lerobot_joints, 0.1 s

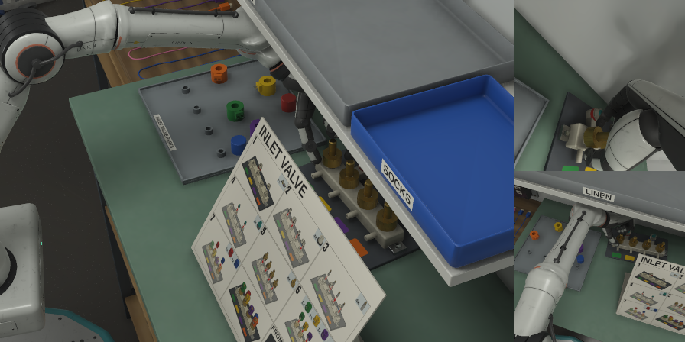R joints -12 30 78 -60 56 18, 789 24 65, -3 -44 -90, 99 -10 2, 25, tips 21 33 177, 21 99 178, 9 60 100, -14 58 89, -31 56 80. Torso joints 320. Base. Camera 407 -1131 1130, 14 72 -68, 98 -22 -3
{"j1.pos": -12.2, "j2.pos": 30.1, "j3.pos": 77.8, "j4.pos": -59.6, "j5.pos": 55.7, "j6.pos": 18.4, "grip.pos": 19, "thumb_x.pos": 21.0, "thumb_y.pos": 32.9, "thumb_z.pos": 176.7, "index_x.pos": 21.4, "index_y.pos": 98.8, "index_z.pos": 178.3, "middle_x.pos": 9.2, "middle_y.pos": 60.4, "middle_z.pos": 100.1, "ring_x.pos": -14.0, "ring_y.pos": 57.6, "ring_z.pos": 89.3, "little_x.pos": -30.8, "little_y.pos": 56.1, "little_z.pos": 80.1, "t1.pos": 320.2, "forward.pos": 0.0, "left.pos": 0.0, "turn_left.pos": 0.0}

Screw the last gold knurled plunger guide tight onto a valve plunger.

{"j1.pos": -8.9, "j2.pos": 24.7, "j3.pos": 85.8, "j4.pos": -46.9, "j5.pos": 39.4, "j6.pos": 5.7, "grip.pos": 18, "thumb_x.pos": 20.7, "thumb_y.pos": 34.2, "thumb_z.pos": 176.7, "index_x.pos": 21.1, "index_y.pos": 98.6, "index_z.pos": 178.3, "middle_x.pos": 9.2, "middle_y.pos": 60.4, "middle_z.pos": 103.1, "ring_x.pos": -14.0, "ring_y.pos": 57.6, "ring_z.pos": 92.3, "little_x.pos": -29.8, "little_y.pos": 56.1, "little_z.pos": 82.1, "t1.pos": 320.1, "forward.pos": -0.1, "left.pos": 0.0, "turn_left.pos": 0.0}
